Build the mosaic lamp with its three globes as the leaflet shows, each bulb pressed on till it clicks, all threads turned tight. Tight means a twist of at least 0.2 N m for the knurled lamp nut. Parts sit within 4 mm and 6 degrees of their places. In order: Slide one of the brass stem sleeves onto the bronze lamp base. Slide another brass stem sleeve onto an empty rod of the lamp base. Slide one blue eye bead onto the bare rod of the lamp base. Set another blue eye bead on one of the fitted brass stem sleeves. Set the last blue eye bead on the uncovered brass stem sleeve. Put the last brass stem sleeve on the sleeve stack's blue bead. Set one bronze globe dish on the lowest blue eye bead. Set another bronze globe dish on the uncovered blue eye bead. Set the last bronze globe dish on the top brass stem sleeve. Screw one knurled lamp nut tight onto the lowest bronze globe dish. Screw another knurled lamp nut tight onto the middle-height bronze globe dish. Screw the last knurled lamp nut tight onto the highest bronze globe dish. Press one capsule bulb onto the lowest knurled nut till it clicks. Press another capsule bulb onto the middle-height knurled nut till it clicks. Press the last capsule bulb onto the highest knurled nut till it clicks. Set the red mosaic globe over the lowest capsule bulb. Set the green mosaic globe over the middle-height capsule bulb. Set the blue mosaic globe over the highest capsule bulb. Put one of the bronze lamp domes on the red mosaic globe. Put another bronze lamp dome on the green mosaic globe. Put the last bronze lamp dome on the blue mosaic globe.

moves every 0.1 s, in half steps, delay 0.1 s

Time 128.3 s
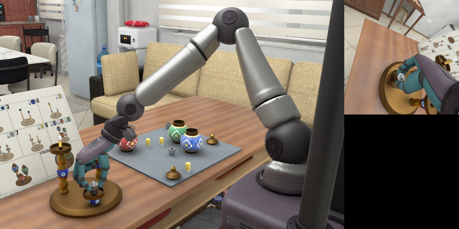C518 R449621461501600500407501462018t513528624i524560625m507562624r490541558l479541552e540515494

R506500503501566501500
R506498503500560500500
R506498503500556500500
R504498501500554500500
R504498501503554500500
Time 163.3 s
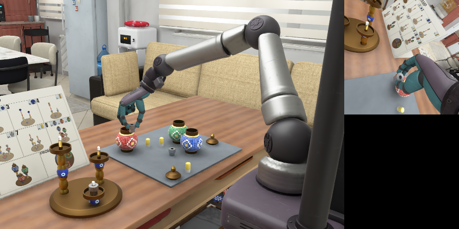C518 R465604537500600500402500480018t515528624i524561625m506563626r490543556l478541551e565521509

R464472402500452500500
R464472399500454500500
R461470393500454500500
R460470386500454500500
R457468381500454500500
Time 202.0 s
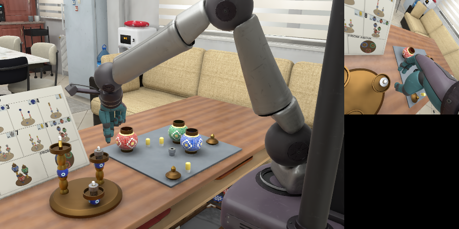C518 R455599498500600500482500598034t515522624i524571625m506571625r490540565l478539557e531502441

R574530576500454500500
R571530571500452500500l500500501
R565528568499452501500l501500501
R562528565499452501500
R559526563499454501500l500500501
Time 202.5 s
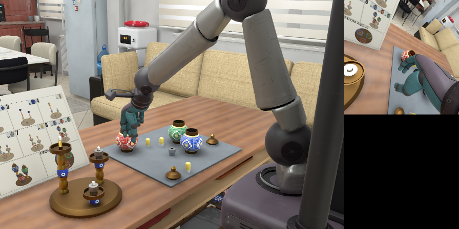C518 R469606514501600500451501587037t514521624i524573625m506573625r490540566l479539559e540498451

R556526560501456501500
R555522556501460501500
R550520551501462501500e561506592
R549520550500464500500e570512598
R549522553500464500500e580522602
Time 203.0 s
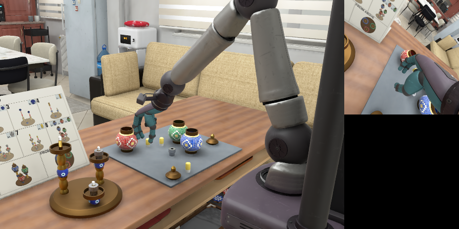C518 R480611525501600500427501568037t514521624i524573625m506573625r490540566l478539560e550498468

R550522554500464500500e591530607
R556524560500462503500e605544613
R562526568500458503500e624560619
R569532578500456503500
R576538582500458503500
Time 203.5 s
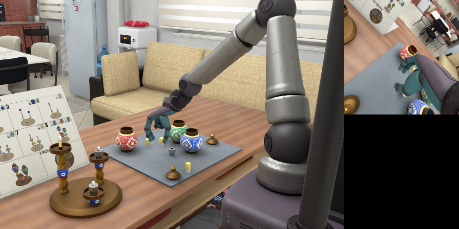C518 R490617537501600500411501546037t514521624i524573625m506573625r490540566l478539560e568504490

R571542577500466503500
R553540554501478501500
R532534531500488500500
hold
hold
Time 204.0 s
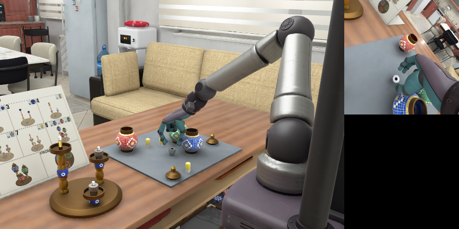C518 R501625550500600500404500528037t515521624i524573625m506573625r490540566l478539560e589520507

hold
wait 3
R497498497
hold
hold
hold
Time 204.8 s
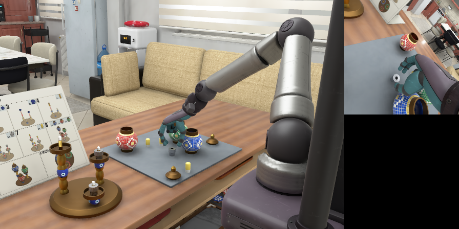C518 R502626550500600500404501527037t515521624i524573625m506573625r490540566l478539560e589521508

R503514497501500501500
R503526497t500504500i500496500m500495500
R503534497
R501532499i500496500m500495500
Rt500503500i500496500m500495500
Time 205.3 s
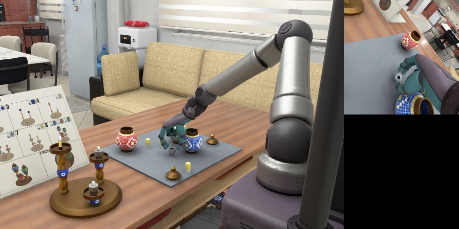C518 R502630550500600500404500527030t515525624i524570625m506569625r490540566l478539560e589523510

R500510497i500496500m500495500
Rt500503500i500496500m500495500
Rt500503500i500496500m500495500
Ri500496500m500499500
Rt500498500i500496500
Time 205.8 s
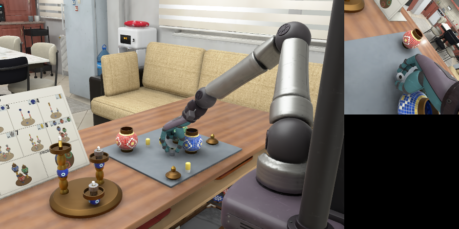C518 R501632550500600500404500527022t515527624i524564625m506563626r490540566l478539560e588525511

R501492499t501502500i499499500m500497499
R500482497t501509498i499498499m500494498r500501498l500501498
R487464485500496500500r500500497l501500497
R465448464500488500500t501511498i499497499l501501497
R444438443500476500500i499496499r500500497l501501497
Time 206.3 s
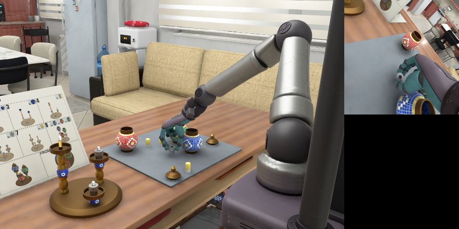C518 R501630549500600500404500527020t515528624i524564625m506562625r490540564l479539558e588523510

R429440429500466500500t500511498i499495499m500494498r500500497
R426444424500458500500l500500498
R429450426500454500500t500510497r500500497l500500498
R435456432500452500500
R438460437500452500500r500501497l500501498
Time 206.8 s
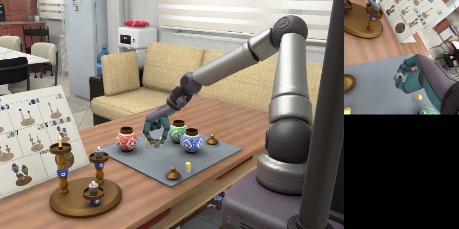C518 R486617535500600501400500500019t515528624i523564625m507562625r491540560l479540554e584520508

R441462440499452501500
R444462443499452501500
R447464446499452501500r499501498l500501498
R450464446500454500500
R450466446500454500500
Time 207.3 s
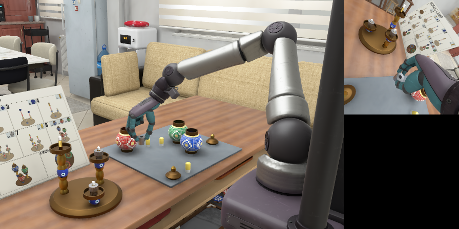C518 R474610523500600500406500466019t515528624i523563625m507562625r490541557l478542552e579525513

R451466447500454500500m499494498r500502499
R451468450500452500500
R451468450500452500500e441534521
R451468450500452500500
R451466450500454500500
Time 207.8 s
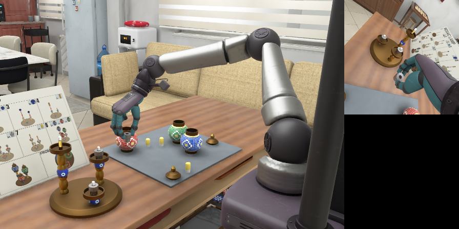C518 R464603512500600500422500437019t515528624i523563625m506562626r490543556l478542551e569530516

R451466450500454500500
R451466447500452500500
R451468447500452500500
R450466446500452500500
R448466447500454500500
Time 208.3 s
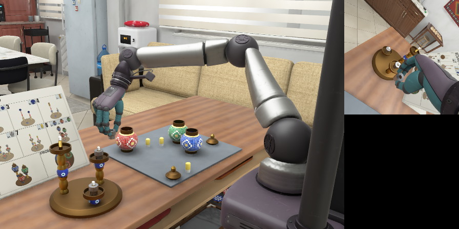C518 R453596502500600501448500414019t515528624i523563625m506562626r490543556l478542551e553535517

R447464446500454500500
R445464444500454500500
R444462440500452500500
R439460436500452500500
R435458432500452500500
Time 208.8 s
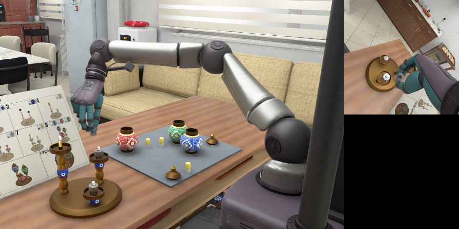C518 R441589490500600500480500402019t515528624i523563625m506562626r490543556l478542551e534540512

R432458429500456500500
R431460428500460500500t499510498i500495499
R437468433501466499500t499512497i500494498m500493497
R454484447501476499500t500514496m500492497
R471500464500486500500t501515496i499494498
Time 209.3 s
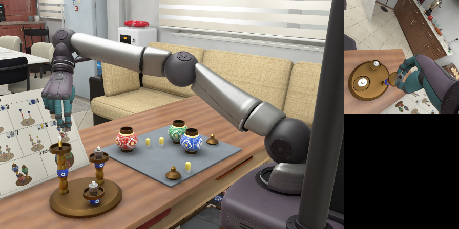C518 R428582478500600500507500400019t514528624i524563625m506562626r490543556l478542551e508546493

R488504483t501514496
Rt501510498i499496499m500494498
hold
hold
hold
hold
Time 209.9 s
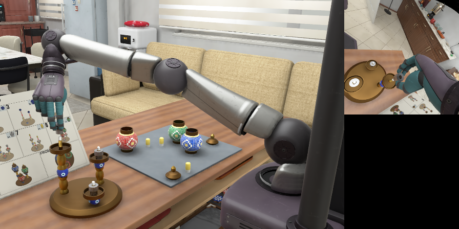C518 R424582473500600500513500401019t514528624i524563625m506562626r490543556l478542551e501549484

hold
R507498501
hold
hold
Rt502510497
hold
